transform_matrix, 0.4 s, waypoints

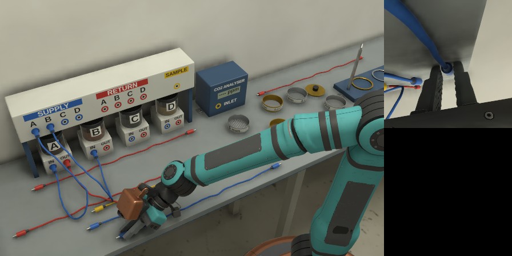R 260 548 15, -11 79 -60, -99 -14 0, 17. Camera -466 633 1056, 69 -27 -67, -36 -93 1
matrix: 0.081 -0.991 -0.110 0.260 -0.596 -0.136 0.791 0.548 -0.799 0.002 -0.602 0.015; gripper: 0.017

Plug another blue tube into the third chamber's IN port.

matrix: 0.071 -0.992 -0.100 0.261 -0.599 -0.123 0.792 0.548 -0.798 0.003 -0.603 0.034; gripper: 0.000
